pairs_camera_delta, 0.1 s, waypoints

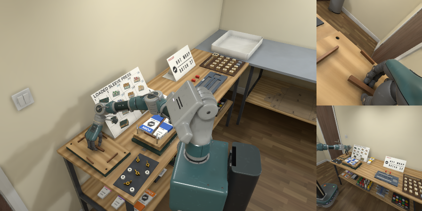R -348 232 1363, 0 79 61, -53 52 -67, 21, tips 15 28 124, 24 64 125, 6 64 125, -10 40 65, -21 39 59. Base. Camera 1062, 0 -79 -61

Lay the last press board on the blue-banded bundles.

position x=+0 y=+2 z=+1 rotation rx=+0.0 ry=+0.4 rz=+0.2 grip=-5 thumb thumb_x=+1 thumb_y=+6 thumb_z=-1 index index_x=+0 index_y=-3 index_z=-1 middle middle_x=+0 middle_y=-3 middle_z=-1 ring ring_x=+0 ring_y=+0 ring_z=-1 little little_x=+0 little_y=+0 little_z=-1 | base forward=+0 left=+0 turn_left=+0.0
